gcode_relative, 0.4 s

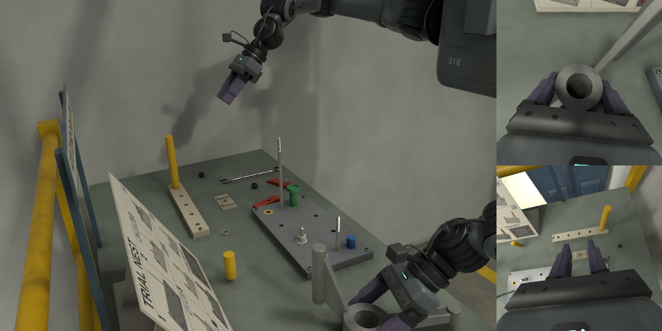R 571 -387 307, 67 0 -74, 0 -100 0, 32. L 550 230 32, 69 -22 -69, -31 -95 -1, 80. Camera 919 677 587, -32 -86 -40, -92 38 -6

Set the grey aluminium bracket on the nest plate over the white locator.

T2 G91 G1 X-5.4 Y-28.0 Z63.0 A-0.3 B-0.1 C-4.4 S69.8
